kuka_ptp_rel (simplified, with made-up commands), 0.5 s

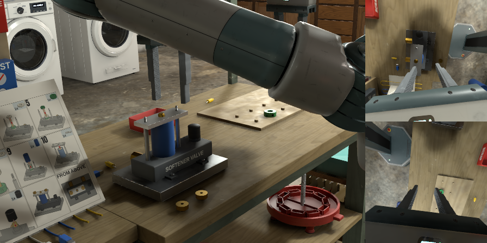R joints 117 54 -97 116 -70 96 -27, 508 -288 239, 0 0 -100, 100 -1 0, 56. L joints 119 36 -105 110 -67 85 -7, 540 162 220, 0 0 -100, -97 -23 0, 64. Torso joints 674. Base. Camera -237 949 538, 65 -69 -32, -74 -68 -4

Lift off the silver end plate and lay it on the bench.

R: PTP_REL {A1 0.05, A2 0.09, A3 0.02, A4 0.18, A5 0.02, A6 -0.01, A7 0.10}
L: PTP_REL {A1 -2.24, A2 -1.15, A3 0.10, A4 -2.62, A5 -2.00, A6 -0.45, A7 -7.12}
